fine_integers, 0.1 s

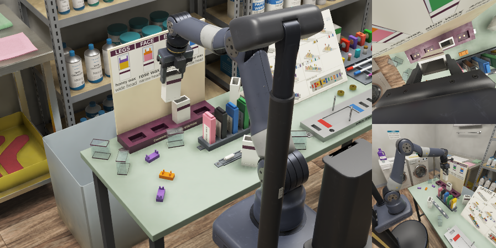R 626 -10 245, 24 2 -97, -11 -99 -5, 58. Base. Camera -764 875 1245, 67 -45 -59, -57 -82 -2
62555,-963,24487,-30805,1754,-3755,5753,0,0,0

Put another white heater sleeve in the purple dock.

64240,2076,20903,-30638,1096,-3873,4948,-3,3,-2
